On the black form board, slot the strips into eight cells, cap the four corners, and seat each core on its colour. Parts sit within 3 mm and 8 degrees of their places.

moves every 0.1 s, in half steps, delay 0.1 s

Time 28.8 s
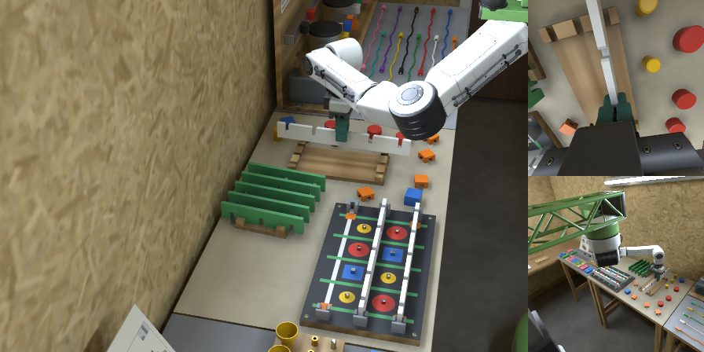C536 R534753640500600500533500594009e564688564

R493478425500532500500
R491482417498536501500e526464440
R492484415498538501500e529462442
R493488412498538501500e535466442
R493490410499538498500e539472447
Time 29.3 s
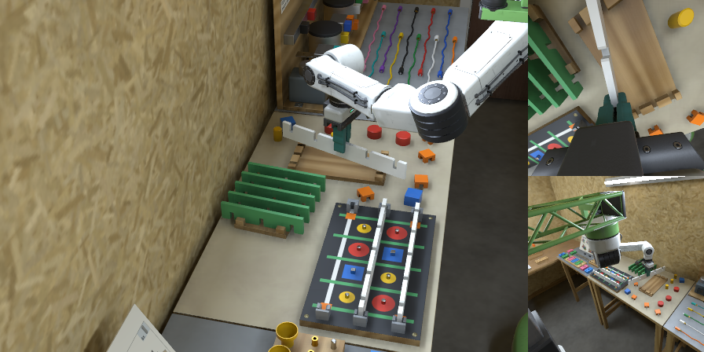C536 R532748619499600499562501579009e571680549

R491492411498538499500e540474451
R491494413498538501500e539472455
R491494413498538501500e540472457
R491496413499538498500e540472459
R491496411498538499500
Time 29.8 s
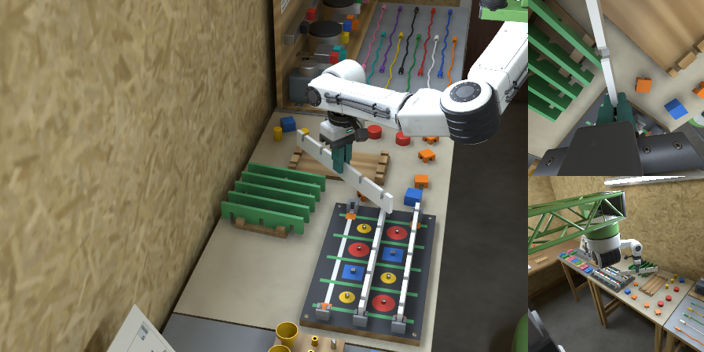C536 R529747595499600498585501552009e582673536

R491496411498538501500
R493498412498538501500
R493500412500540500500
R491500413498540499500e531482478
R491502411498538499500e526482482
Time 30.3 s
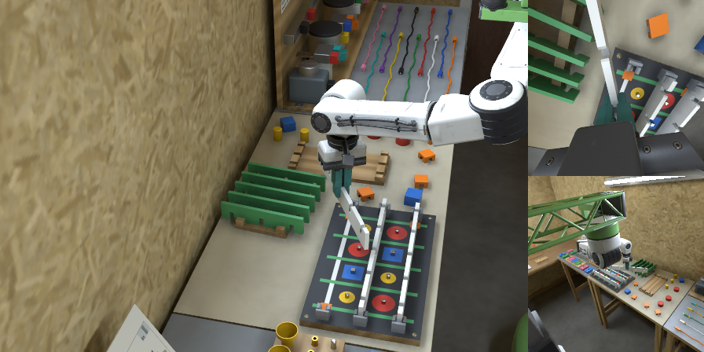C536 R527747571499600498598501519009e592668527

R491504413498538499500e527486484
R491506413498538501500e525492486
R492508421498536501500e520496490
R494512431500532500500e515502494
R494516445500524500500
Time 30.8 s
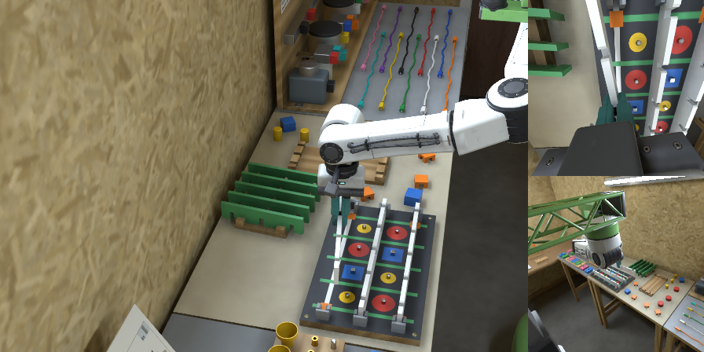C536 R525749549499600496599500484009e599665524

R496518459498516501500
R498512480498510501500
hold
R500498500
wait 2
R500504500
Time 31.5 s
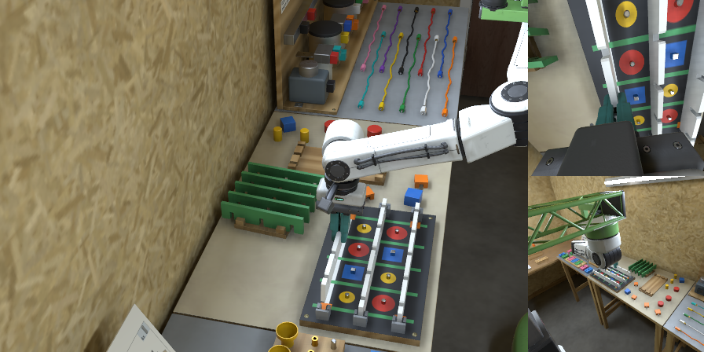C536 R524752542498600496596500474009e600666523

R500512500
R501518502
R501518504498500501500
R501518504500500500500
R501516504504500499500
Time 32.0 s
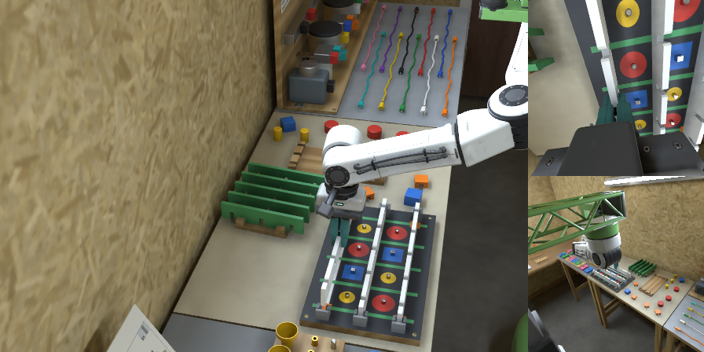C536 R524756542498600496596501474009e600668524

R501518502506500498500
R500518500506500498500
R500518500504500499500
R500514500502500499500
R500508500
